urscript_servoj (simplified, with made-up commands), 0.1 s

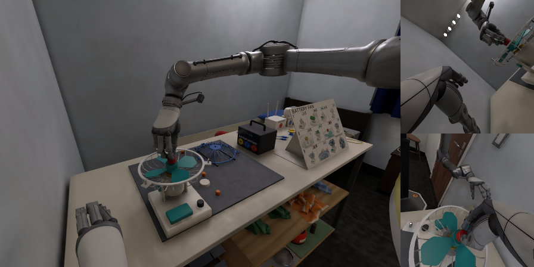R joints 84 40 -78 88 121 -61 -58, 622 -15 217, 1 -1 -100, -39 92 -1, 11, tips 16 37 134, 26 65 135, 7 63 133, -11 44 72. L joints -15 18 -15 125 -14 -17 15, 542 256 157, 81 -3 -59, -56 29 -78, 104, tips 9 10 133, 25 -112 135, 7 -113 135, -11 -113 131. Torso joints 761. Base. Camera 210 315 507, 60 -70 -39, -76 -65 -1
right: servoj([1.4589, 0.7023, -1.3622, 1.5359, 2.1173, -1.0689, -1.0177])
right: rq_move(228)
right: set_thumb([0.016, 0.037, 0.134])
right: set_index([0.026, 0.065, 0.135])
right: set_middle([0.007, 0.063, 0.133])
right: set_ring([-0.011, 0.044, 0.072])
left: servoj([-0.2534, 0.3228, -0.2621, 2.1772, -0.2388, -0.3038, 0.2580])
left: rq_move(0)
left: set_thumb([0.009, 0.010, 0.133])
left: set_index([0.025, -0.112, 0.135])
left: set_middle([0.007, -0.113, 0.135])
left: set_ring([-0.011, -0.113, 0.131])
set_torso([0.761])
set_base([0.000, 0.000, 0.0000])

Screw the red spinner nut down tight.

right: servoj([1.5111, 0.7970, -1.5376, 1.7359, 1.9249, -0.7106, -0.5148])
right: rq_move(220)
right: set_thumb([0.016, 0.036, 0.135])
right: set_middle([0.006, 0.066, 0.136])
right: set_ring([-0.011, 0.044, 0.071])
left: servoj([-0.2477, 0.3244, -0.2623, 2.1763, -0.2376, -0.3109, 0.2593])
set_torso([0.760])
set_base([0.000, 0.000, 0.0002])
